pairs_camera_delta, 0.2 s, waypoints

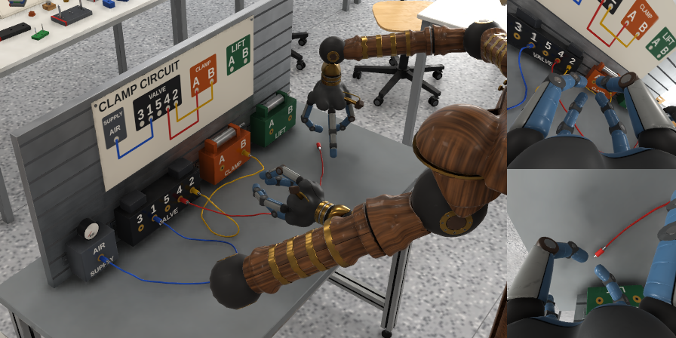R 231 -119 2176, 0 79 61, -100 3 -4, 24, tips 0 -22 163, 146 0 157, 0 22 163, -145 0 158. L 29 43 1819, -77 -35 53, 8 -88 -47, 31, tips 0 25 179, 25 0 179, 0 -25 179, -25 0 179. Base. Camera 1286, 0 -79 -61

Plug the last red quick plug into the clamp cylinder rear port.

R: position x=+0 y=+2 z=+3 rotation rx=+0.3 ry=+1.6 rz=+1.5 grip=+1 index index_x=+0 index_y=+0 index_z=+1 middle middle_x=+0 middle_y=+0 middle_z=+0 ring ring_x=+1 ring_y=+0 ring_z=+1 | L: position x=+0 y=+0 z=+0 rotation rx=+0.0 ry=+0.0 rz=+0.1 grip=-1 thumb thumb_x=+0 thumb_y=+0 thumb_z=+0 index index_x=+0 index_y=+0 index_z=+0 middle middle_x=+0 middle_y=+0 middle_z=+0 ring ring_x=+0 ring_y=+0 ring_z=+0
